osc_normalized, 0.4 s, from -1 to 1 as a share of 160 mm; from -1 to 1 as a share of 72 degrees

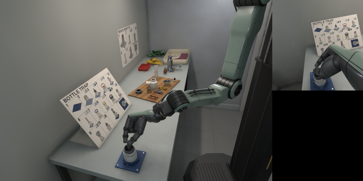R 605 280 118, 46 52 -72, 75 -67 -1, 0, tips 20 44 148, 22 67 150, 8 54 75, -13 52 67. Base. Camera 487 779 617, 11 -88 -47, -99 -7 -10

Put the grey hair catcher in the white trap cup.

[0.001, 0.002, -0.125, 0.006, 0.003, 0.000, 1.00, 0.000, 0.000, 0.000, 0.000, 0.000, 0.000, 0.000, 0.000, 0.000, 0.000, 0.000, 0.000, 0.000, 0.000, 0.000]
